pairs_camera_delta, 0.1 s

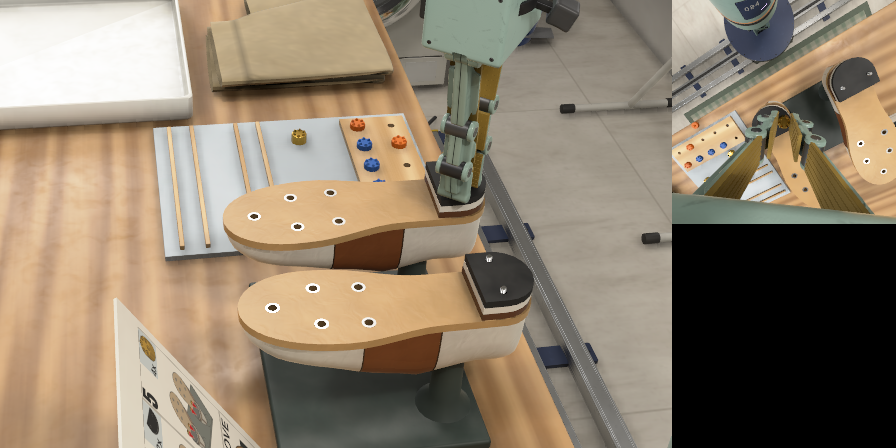R 133 -55 1149, -5 79 62, -46 53 -71, 20. Base. Camera 1737, 5 -78 -62

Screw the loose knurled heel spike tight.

position x=+0 y=+0 z=+0 rotation rx=+0.0 ry=+0.3 rz=+0.3 grip=-11 | base forward=+0 left=+0 turn_left=+0.0
